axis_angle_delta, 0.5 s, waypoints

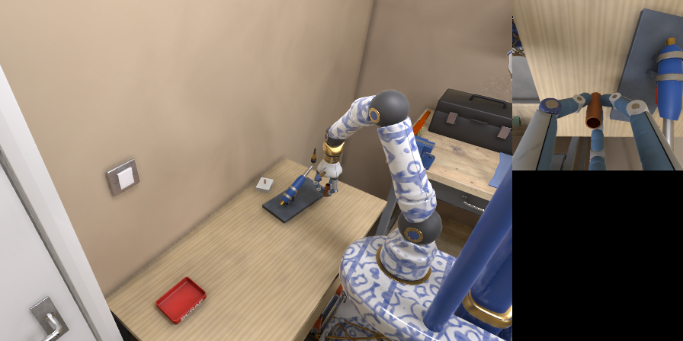R 406 -190 129, -1 -1 -100, 84 -55 0, 15, tips 0 -19 146, 11 6 146, -13 7 146. Base. Camera 67 807 977, 45 -66 -60, -82 -57 1

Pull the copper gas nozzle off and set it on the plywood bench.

position: -2.5 2.0 -9.0; rotation: -0.01 0.00 -1.00 21.9; gripper: 0.0; thumb: 0.0 1.7 -0.9; index: -1.8 -1.2 -1.2; middle: 1.7 -1.3 -1.2
base: 0.0 0.0 0.0
